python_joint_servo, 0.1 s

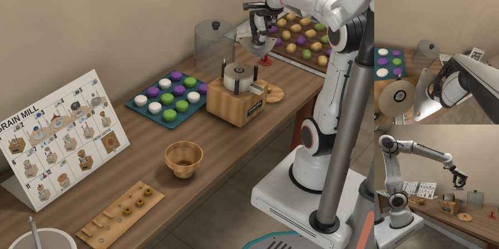R joints 32 -8 114 -18 46 -1, 505 -276 268, -1 1 -100, 77 -63 -2, 0, tips 25 55 154, 26 77 156, 9 64 89, -14 61 79, -31 59 72. Torso joints 456. Base. Camera -419 1211 1275, 50 -59 -63, -76 -65 1
arm.servo_j([0.567, -0.147, 1.983, -0.315, 0.797, -0.025])
arm.gripper.move(0.000)
arm.move_thumb(0.025, 0.055, 0.154)
arm.move_index(0.026, 0.077, 0.156)
arm.move_middle(0.009, 0.064, 0.089)
arm.move_ring(-0.014, 0.061, 0.079)
arm.move_little(-0.031, 0.059, 0.072)
torso.move(0.456)
base.move(0.000, 0.000, 0.000)

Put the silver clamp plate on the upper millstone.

arm.servo_j([0.447, -0.162, 1.987, -0.482, 0.888, 0.219])
arm.move_thumb(0.025, 0.064, 0.149)
arm.move_index(0.028, 0.066, 0.150)
arm.move_middle(0.009, 0.063, 0.089)
arm.move_little(-0.030, 0.059, 0.072)
